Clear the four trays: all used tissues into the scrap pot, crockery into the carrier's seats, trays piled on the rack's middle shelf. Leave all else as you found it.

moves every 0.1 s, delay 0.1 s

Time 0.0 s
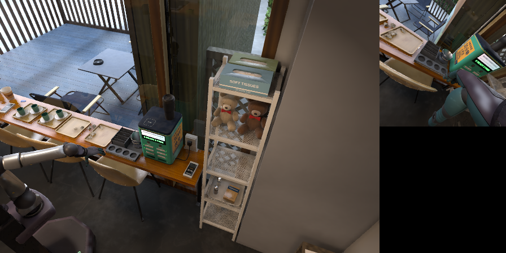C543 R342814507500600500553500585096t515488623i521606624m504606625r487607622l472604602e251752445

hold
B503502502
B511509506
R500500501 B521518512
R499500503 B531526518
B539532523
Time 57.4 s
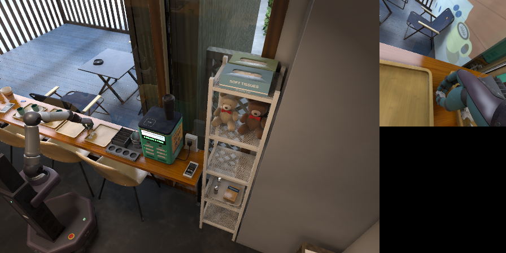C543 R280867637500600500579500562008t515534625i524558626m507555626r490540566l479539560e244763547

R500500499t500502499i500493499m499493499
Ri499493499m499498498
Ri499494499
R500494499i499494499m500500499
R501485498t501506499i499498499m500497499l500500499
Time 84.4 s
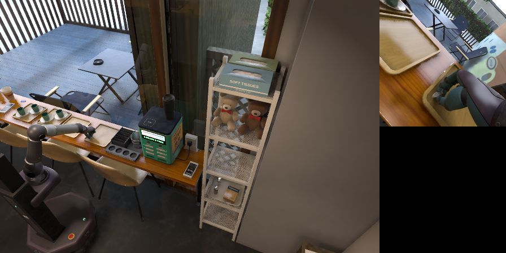C543 R291865608500600500512500599004t515535625i524555626m507554627r490540566l479539559e268760514

Rt500503499i499493499m499493499
Rt500505499i499495499m499496498
Rt500511497i499495498m499494497r500500499
R500499499t501516496i498495498m499493496r500500497l500500497
R500492499t501518495i498494498m499492496
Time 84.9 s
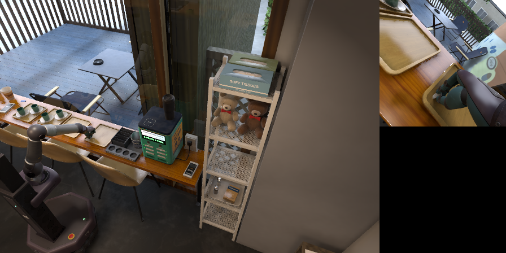C543 R291865608500600500512500599000t515537626i524549625m506550626r490540565l479539559e268760514

R502482499500502500500m499492496r500500497
R509468498500506500500r500500497l501500498
R516457497500511500500i498494498l501501498
R527449495500518500500r500500497l500501498e465488493
R532450494500521500500l500500498
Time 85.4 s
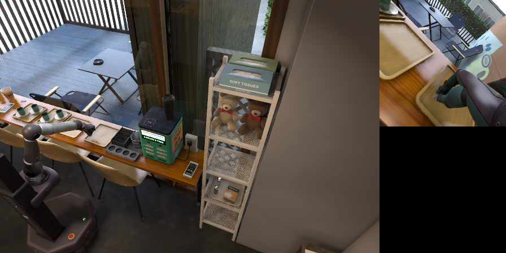C543 R295853607500600500522500598000t515538626i523550626m506550626r491540560l479540555e259757511

R526462495500518500500r500500497l500500498
R516478497l500500498
R507490498r499501498l500501498
R502496499
Rl500501499
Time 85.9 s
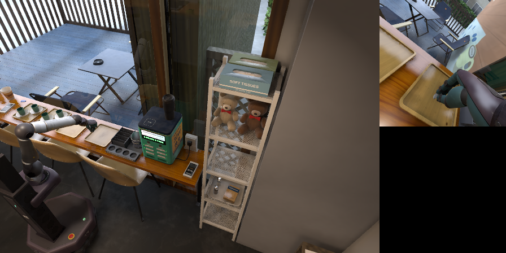C543 R302844606500600500537500593000t514538626i523550626m506550626r490541557l479541552e253755511

Rr500501499
hold
Rr500502499
R503499499
R517498497499501499500
R535497495498503497500
R557495492497505496500
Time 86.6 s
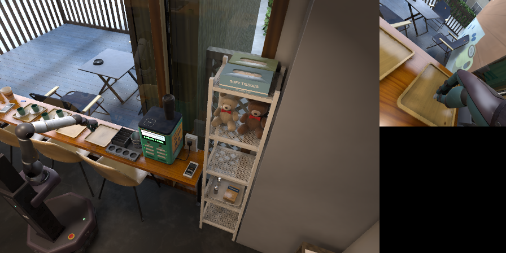C543 R306843606501600499538501593000t515538626i523550626m506550626r490543556l478542551e255756511

R573494490496506495500
R583493489495506494500
R587493488494506494500
R587492488494506493500
R588492487494507493500
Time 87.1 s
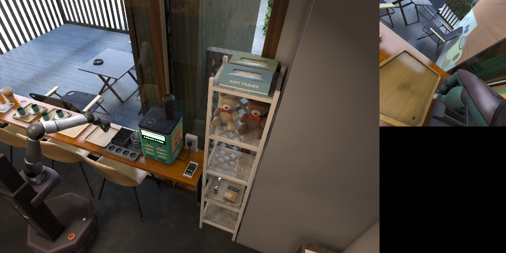C543 R338841601507599492545504589000t514538626i523550626m506550626r490543556l478542551e269761516

R588492488495507493500
R587493488495507493500e545532518
R586494488495506494500e546536519
R582496488495506494500e544540520
R573500488496505495500
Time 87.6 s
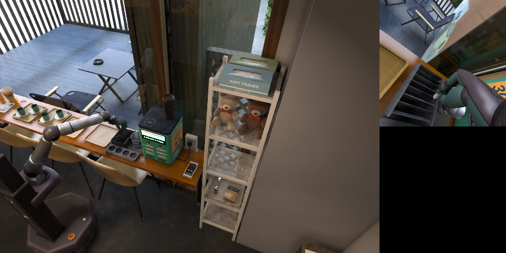C543 R373838597514598484553506584000t514538626i523550626m506550626r490543556l478542551e287774523

R562506488497504495500
R549513488
R536518490
R523515493499501499500
R512509495
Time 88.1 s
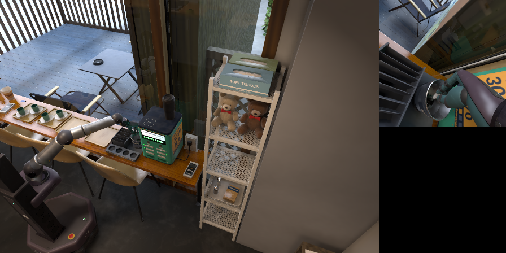C543 R393843592517597480557507582000t514538626i523550626m506550626r490543556l478542551e298787528

hold
R501500499500500499500
hold
hold
hold
hold
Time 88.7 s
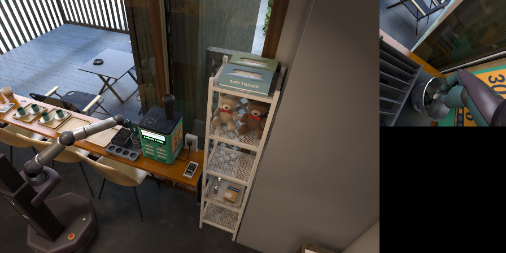C543 R394844592518596480557507582000t514538626i523550626m506550626r490543556l478542551e299789528

hold
R498499500
R497499500
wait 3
R499498499
Rt501512496i500497499m500495497r500500501l500500501
R498497499t501498498i502512502m501509499r500500503l501499504
R498496500t500484499i501521501m500521500r500498507l501498507
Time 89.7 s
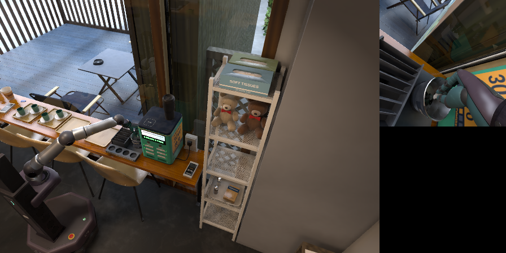C543 R394844592518596480557507582000t515538625i524551626m506551626r490543557l478542552e298788528

Rt500479499i501523500m500523499r500498508
R499496500i499517498m499517499l500499504
Ri499509498r500499503
R498497499l500500501
R498497500
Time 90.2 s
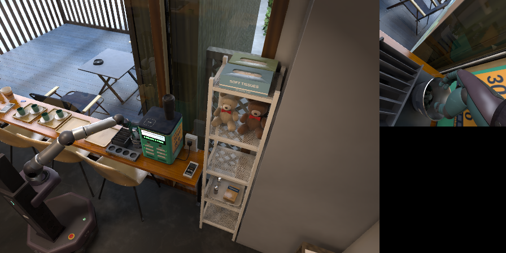C543 R394843592518596480557507582043t515518624i524576626m506576625r490540565l479539559e298788528

R498496500
hold
R498496500
R498495499
R494489500
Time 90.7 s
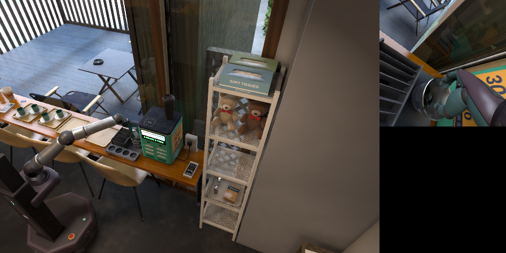C543 R393842592518596480557507582045t515517624i524576625m506577625r490540566l479539559e298788528

R491484501
R490485501
R493489500
hold
hold
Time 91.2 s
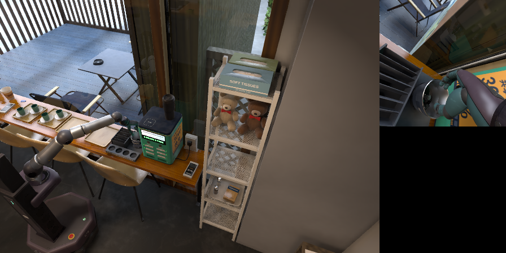C543 R391838592518596480557507582045t515517624i524576625m506577625r490540566l479539559e296785528

hold
R483497506500498501500
R466495514501497501500
R444492524501494502500
R429490530502493502500
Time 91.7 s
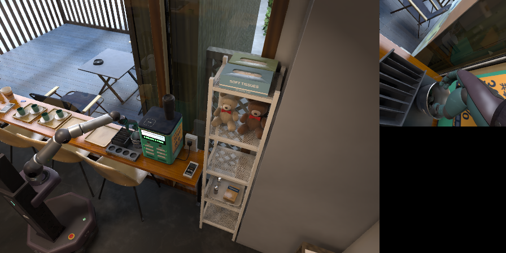C543 R383837596517597481554507584045t515517624i524576625m506577625r490540566l479539559e292780527

R420489533502491503500
R416489535502491503500
R414491535501491504500e465473495
R414493535501491504500t500494500i500506500m500506500e467477497
R414495535502491504500t500489500i500511500m500511500e469481499
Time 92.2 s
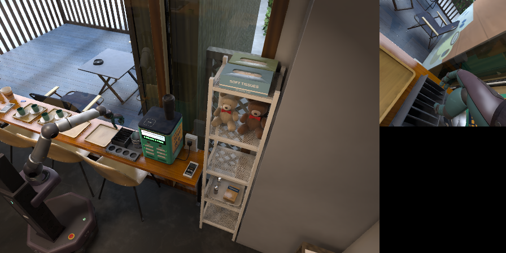C543 R350833611515598485544507590047t515516624i524578625m506578625r490540566l479539559e277767526

R414497535502490503500e470484501
R414500536502490504500
R414503536502490504500
R415505535502491504500
R415505535502491503500
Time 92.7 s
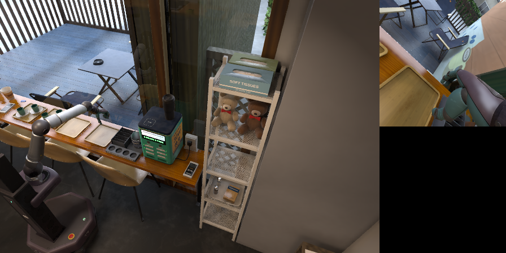C543 R317834626512599489531506595066t515506624i524587625m506587625r490540566l479539559e265762527

R415505535502491503500
R415505535502491503500
R415506535502491504500
R415505536502490504500
R415506535501490504500e490504523
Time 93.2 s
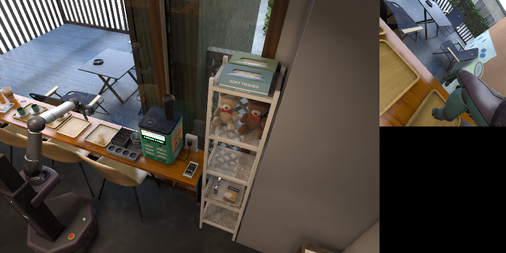C543 R283836641509599493519505598066t515506624i524587625m506587625r490540566l479539559e258761533

R415506535502490503500e490506526
R415506535502491503500e489508529
R414505536502491503500
R415505536502491504500
R415506535502491504500
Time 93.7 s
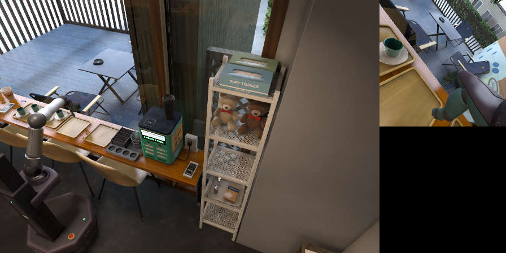C543 R249838656506600496505504600066t515506624i524587625m506587625r490540566l479539559e253764544

R415506535502491504500
R415505535502490504500
R415505535502490503500
R420505533502491503500
R441504524502494502500
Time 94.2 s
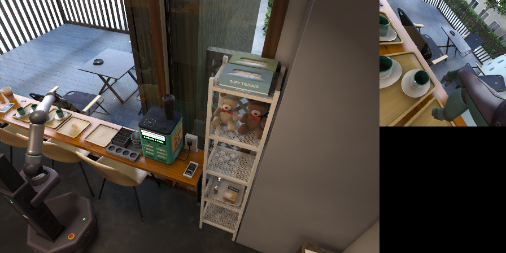C543 R215841671502600498492502600066t515506624i524587625m506587625r490540566l479539559e244772560

R466502513
R486500505
R496499501501499501500
hold
R500499499
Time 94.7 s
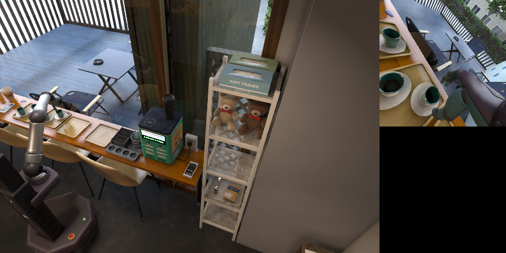C543 R206842675500600500489500599066t515506624i524587625m506587625r490540566l479539559e240775564

hold
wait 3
R502499498
hold
hold
hold
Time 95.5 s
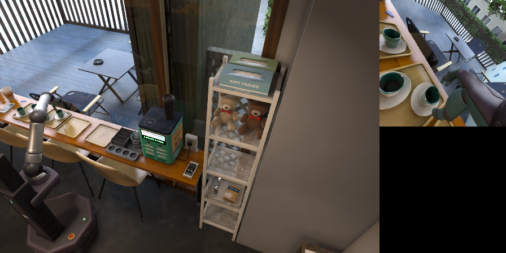C543 R207842674500600500489500599066t515506624i524587625m506587625r490540566l479539559e241775564

hold
R499505500
R498513501
R496522503e500509509
R496529503e500510511
R497531502e500510511
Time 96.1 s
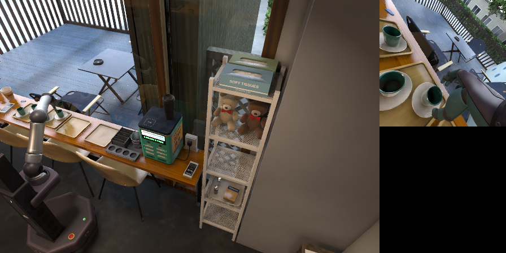C543 R206848675500600500489500599066t515506624i524587625m506587625r490540566l479539559e241777566

R499529500
R500521499
hold
hold
Rt500508500i500494500m500494500
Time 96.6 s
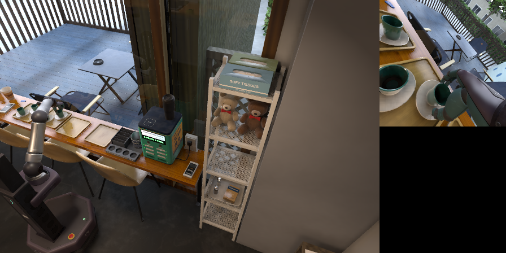C543 R205856676500600500489500599066t515506624i524587625m506587625r490540566l479539559e240778568

Rt500514500i500488500m500488500
Ri500488500m500488500
Rt500504500i500499500m500499500
Rt501517497i499494499m500496498r500500498l500500499
Rt503533492i499486498m500488497r500500497l501500497
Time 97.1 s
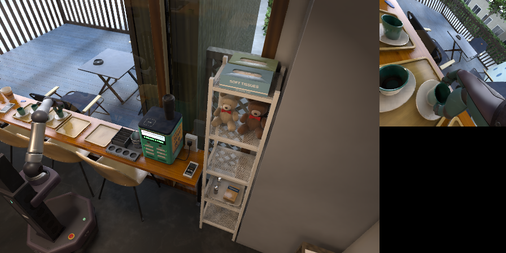C543 R205856676500600500489500599048t515516624i524579625m506579625r490540565l479539559e240778568

Rt504538488i498481496m500483495r500500497
Ri498480496r500500497l501501497
Rt504539487i498476495m500479494r500500497
Rr500500497l500500498
Rr500500497l500500498
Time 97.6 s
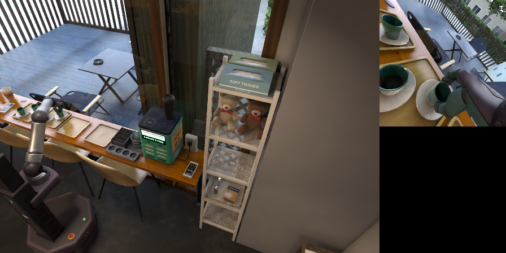C543 R205856676500600500489500599045t515518624i525578625m506578625r490540560l479540555e240778568

Rt504538487i497478495m499481494l500500498
Rt503535489i497480496m499483495r500501498l500501498
R501497499t503531491i498482497m500485496r500501498l500501498
R501488499t502530492i498483497
R501476499m500486497r499501499l500501499
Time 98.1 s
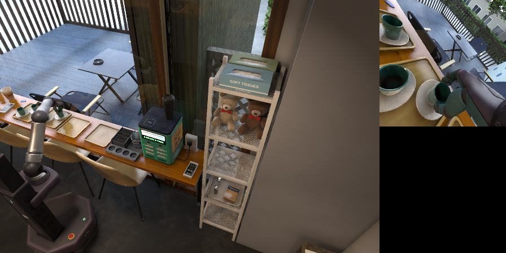C543 R205855676500600500489500599045t515518624i524578625m506578625r490541557l478541552e241778568

R503462498t502529492
R507454495500501500500
R521457486500503500500r500502499
R536467476500506500500t502530492m500485496
R553479465500508500500t502531491i499482497
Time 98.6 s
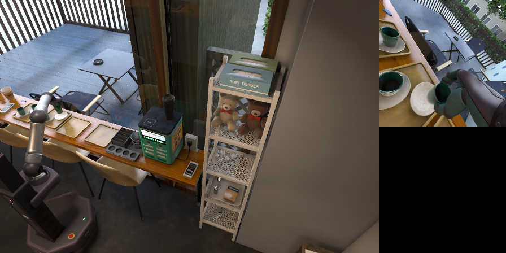C543 R210840673500600500492500600045t515518624i524579625m506578625r490543556l478542551e242773562

R565489457500510500500
R572495453500510500500
R575498451500511500500
R576498450500511500500e516480450
R577499449500511500500
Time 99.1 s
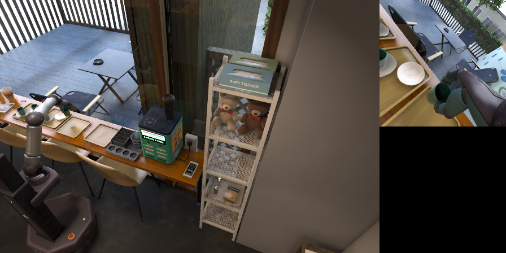C543 R238838655500600500506500600045t515518624i524579625m506578625r490543556l478542551e249762542

R577499449499512500500t502530492i498483497
R576499450499512500500
R576498450499511500500
R576498450500511500500
R577498450500511500500
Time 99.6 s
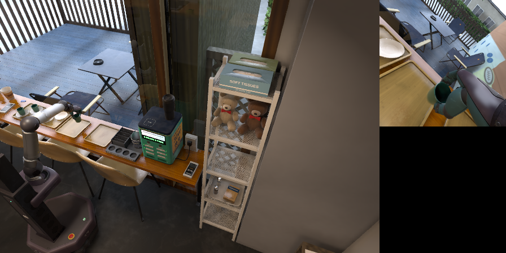C543 R268837635500600500521500598045t515518624i524579625m506578625r490543556l478542551e252757525

R577499450500511500500
R577499450500512500500
R576499450500512499500
R576498450500511499500
R576498450500511500500e512501484
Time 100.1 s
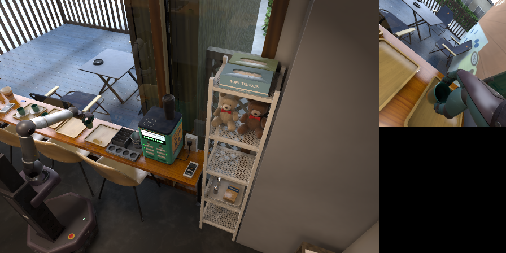C543 R298837616500600500536500593045t515518624i524578625m506578625r490543556l478542551e252755516

R576498450500511500500e516503486
R576499449499511500500e519504487
R576499449499512500500
R576498450500512500500
R576499450500512500500
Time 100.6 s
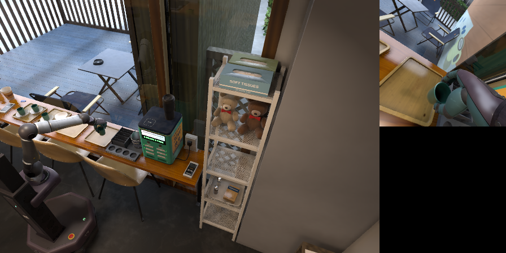C543 R329837596500600500550500586045t515518624i524578625m506578625r490543556l478542551e260757511

R575499450500511499500
R576499450500511499500
R575499450500511499500
R575499450500511500500
R572500452500510500500
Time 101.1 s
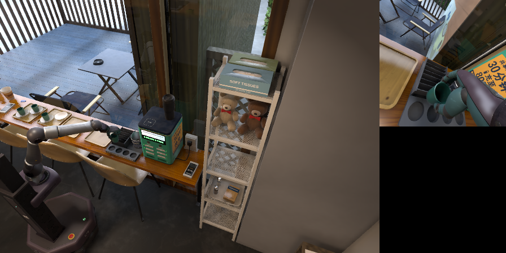C543 R359837576500600500563500578045t515518624i524578625m506578625r490543556l478542551e272762508

R568503455500508500500
R563505458500506499500e539527490
R557508462
R550509466
R535508475
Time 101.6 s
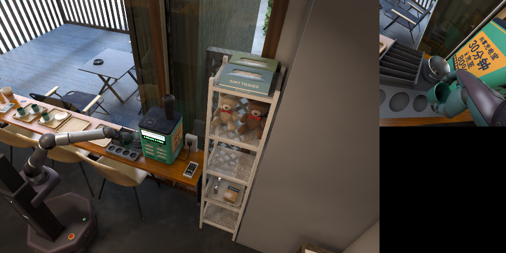C543 R384839560500600500569500573045t515518624i524578625m506578625r490543556l478542551e288773504

R520504486
hold
R502499498
hold
hold
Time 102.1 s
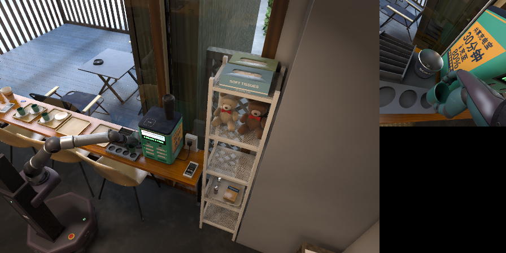C543 R390841557500600500569500572045t515518624i524578625m506578625r490543556l478542551e291776503

hold
hold
hold
R498499500
R497499500
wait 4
R498506499
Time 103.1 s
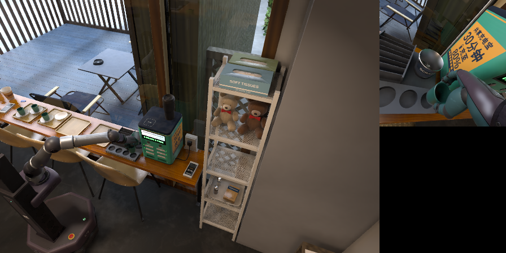C543 R389841557500600500569500572045t515518624i524578625m506578625r490543556l478542551e291776503

R498513498
R498522497
R499527497
R499528498
R499527498
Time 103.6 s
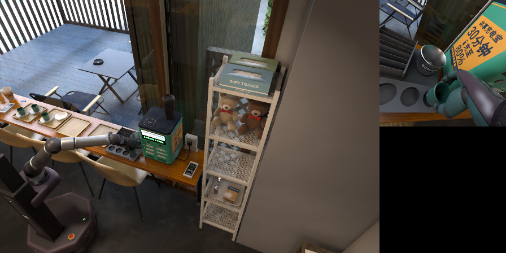C543 R389849556500600500569500572045t515518624i524578625m506578625r490543556l478542551e292777502

R499523499
R498519499
R498513499
Rt502523495i498487498m501489497
Rt501508499i499495499m500496499
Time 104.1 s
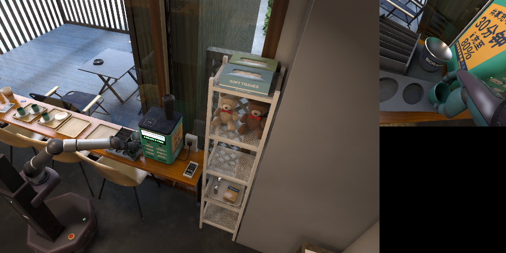C543 R389857556500600500569500572046t515518624i524579625m506578625r490543556l478542551e294779502

Rt500499500i500501500m500501500
Rt500497500i500503500m499503500
Rt500496500i500505500m500505500
R499499500t500489500i500510500m500510500r500498504l501498502
Rt500492500i500506500m500505500r500499503l500499503
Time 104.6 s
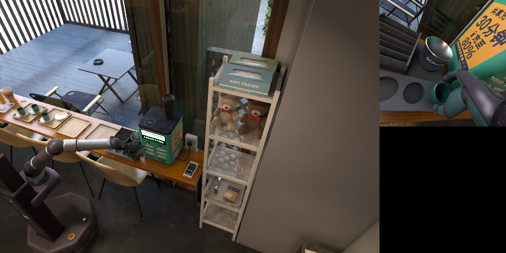C543 R389857556500600500569500572059t515511625i524585625m506584625r490542557l478541552e294779501

Rt500496500i499500500r500498506l501498506
Ri500497500m500498500r500500504l500499504
Rt500501500i500498500r500500504l500500503
Rr500500502l500500502
Rr500500502
Rr500500502
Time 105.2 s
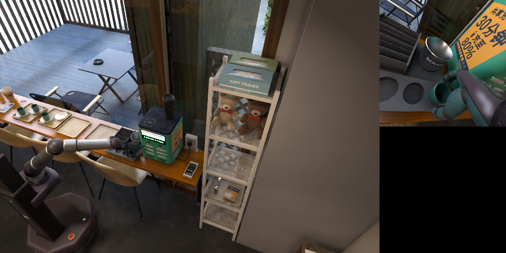C543 R389857556500600500569500572063t515508625i524586625m506585625r490541565l478539559e294779502

Rl501500501
Rr500499501
R499497500r500499501
R499489500
R499479500
R496467501
R491461503500499500500
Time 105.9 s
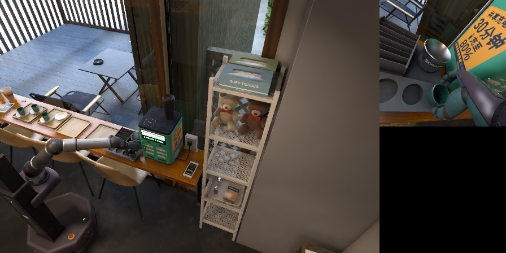C543 R389852556500600500569500572063t515508625i524586625m506585625r490540566l479539559e293778502

R475464512500497500500
R456474522500494500500
R437485531500491500500
R425492537500490500500
R419496540500489500500
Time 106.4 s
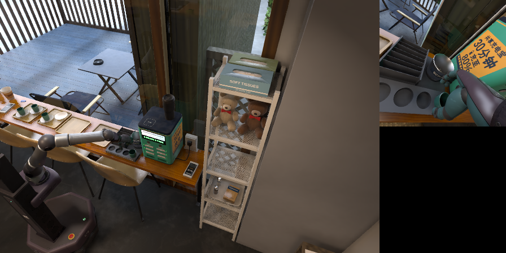C543 R372842565500600500563499578063t515508625i524586625m506585625r490540566l479539559e281768503

R417498541500488500500
R416499541500488501500
R416499541500488501500t500498500i500502500m501502500e460481503
R416499541500488501500e461483504
R416499541500488500500e463485505
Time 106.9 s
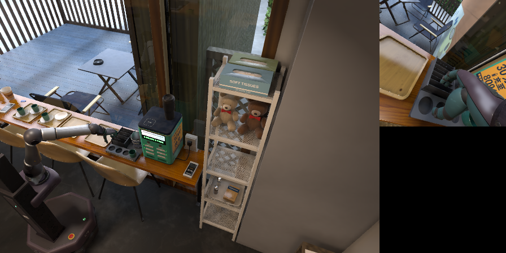C543 R339842582500600500550500587066t515506625i524587625m506587625r490540566l479539559e264759505

R416499541500488500500m500501500e464487507
R416500541500488500500e466490507
R416500541500488500500e469492508
R416500541500489501500e473494508
R416500541500489501500
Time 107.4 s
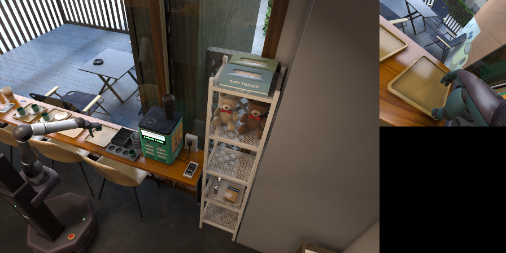C543 R306842599500600500535500594067t515506625i524587625m507587625r490540566l479539559e250754508

R416500541500488501500
R416499541500488500500
R416499541500488500500
R417499541500488500500
R417500541501488500500
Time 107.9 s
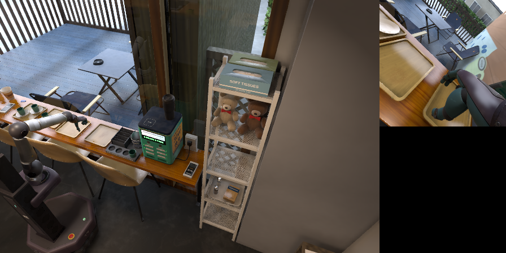C543 R273842616500600499519501598067t515506625i524587625m507587625r490540566l479539559e245754512

R417499541501488501500
R416499541501488501500
R416499541500489500500
R417500541500489500500
R416500542500488500500e503512546
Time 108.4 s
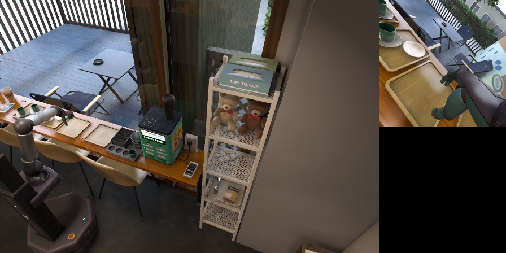C543 R240842633500600499503501600067t515506625i524587625m507587625r490540566l479539559e247755524

R416500541501488500500e500514550
R416499541501488501500
R416499540501488501500
R416499540501488500500
R417499541501489500500
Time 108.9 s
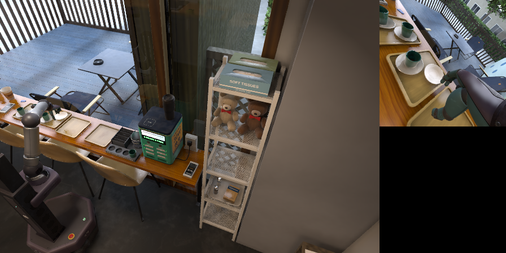C543 R207842650500600500487500599067t515506625i524587625m507587625r490540566l479539559e245762545

R417499541501489500500
R421500538500489500500
R442500527
R466500515501495500500
R486499506501498501500
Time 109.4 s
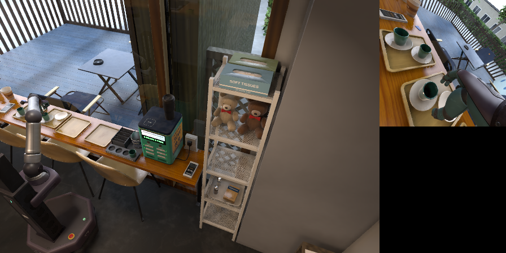C543 R180842664501600499474501597067t515506625i524587625m507588625r490540566l479539559e235773563

hold
hold
hold
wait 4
R503498498
hold
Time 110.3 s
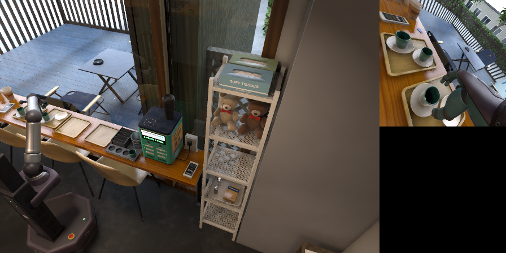C543 R179842665500600500473500596067t515506625i524587625m507588625r490540566l479539559e234774564

hold
R501499498
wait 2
R498506499
R496513500
R494522501
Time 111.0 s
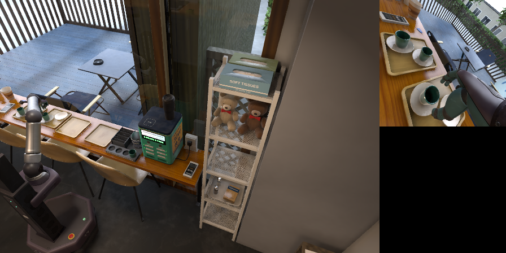C543 R179843665500600500473500596067t515506625i524587625m507588625r490540566l479539559e234774564

R494528501e497510510
R496531500
R498530499
R499521499
hold
